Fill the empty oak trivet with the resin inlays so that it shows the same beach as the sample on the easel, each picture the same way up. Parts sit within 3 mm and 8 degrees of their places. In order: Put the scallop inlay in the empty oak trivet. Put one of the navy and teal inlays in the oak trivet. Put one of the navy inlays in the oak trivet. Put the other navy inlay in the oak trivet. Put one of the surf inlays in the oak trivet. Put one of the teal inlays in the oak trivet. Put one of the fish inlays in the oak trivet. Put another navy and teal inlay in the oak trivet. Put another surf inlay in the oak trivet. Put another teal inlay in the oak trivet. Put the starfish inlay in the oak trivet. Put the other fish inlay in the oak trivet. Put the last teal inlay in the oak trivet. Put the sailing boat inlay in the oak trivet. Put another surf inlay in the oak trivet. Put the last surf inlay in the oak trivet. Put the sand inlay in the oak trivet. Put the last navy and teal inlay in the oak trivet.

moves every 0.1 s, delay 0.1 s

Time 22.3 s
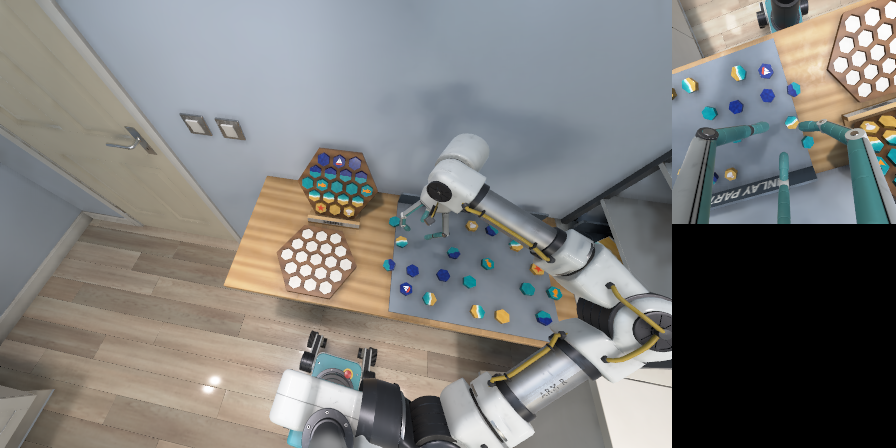C561 R566667339500600500449500586052t500468699i528516700m472516700e620606265

R540518515500512499500e511515497
R540517516500512500500e510514497
R540517515501512500500
R540517515501512499500
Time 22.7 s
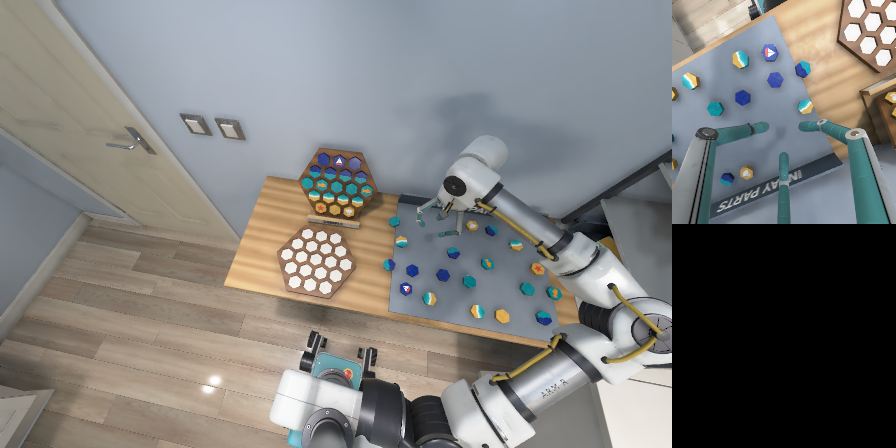C561 R580673345500600499461500592052t500468699i528516699m472516699e623610264

R539518515501512499500
R539518515500511499500
R539519515500512500500
R540519515500512499500
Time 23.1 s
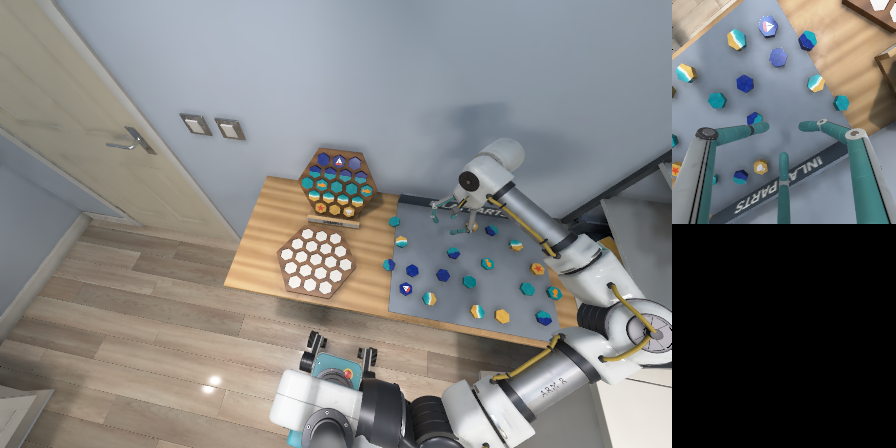C561 R594679350500600500475500597052t500468699i528516699m472516699e625615264

R539519515501512499500e502510505
R539518515501512499500
R539519515501512499500
R539519515500512499500
